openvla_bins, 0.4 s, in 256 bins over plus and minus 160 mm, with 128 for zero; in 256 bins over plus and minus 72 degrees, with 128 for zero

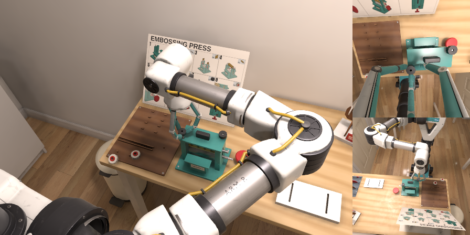R 20 48 985, 9 66 75, 55 59 -59, 21, tips 0 -18 199, 15 8 198, -14 8 198. Base. Camera 936, -9 -66 -75

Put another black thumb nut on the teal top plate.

130 133 132 128 128 128 9 128 128 128 128 128 128 128 128 128 128 128 128
